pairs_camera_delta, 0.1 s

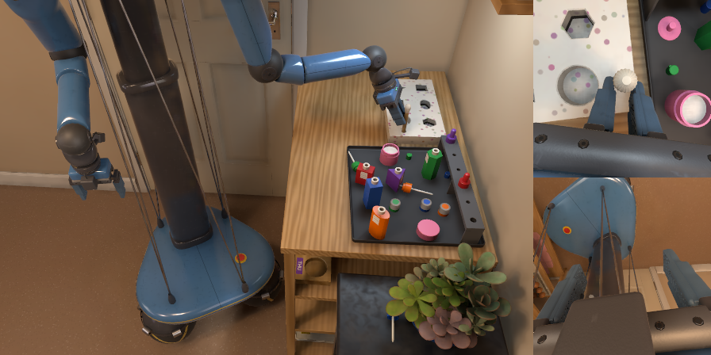R -448 41 1235, 1 59 81, -100 5 -3, 94. L 421 -185 1415, 50 71 50, -36 69 -62, 20. Base. Camera 1821, -5 -69 -72

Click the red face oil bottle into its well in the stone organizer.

R: position x=+0 y=+0 z=+0 | L: position x=-29 y=-5 z=-14 rotation rx=+2.8 ry=+3.6 rz=+5.4 grip=+11 | base forward=+0 left=+0 turn_left=+0.0
